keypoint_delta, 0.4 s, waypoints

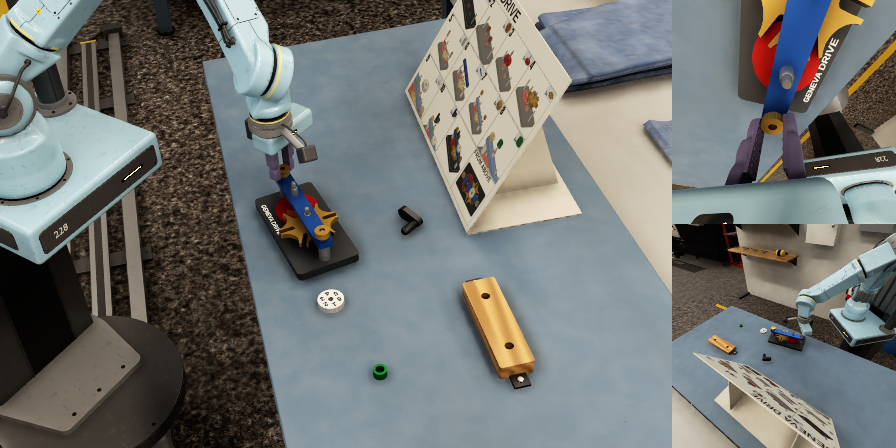R -167 984 1258, 0 100 0, -61 0 -79, 22. Camera 1064, -5 66 75, 100 7 0

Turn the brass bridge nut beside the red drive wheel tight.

R501500500507500511488500487
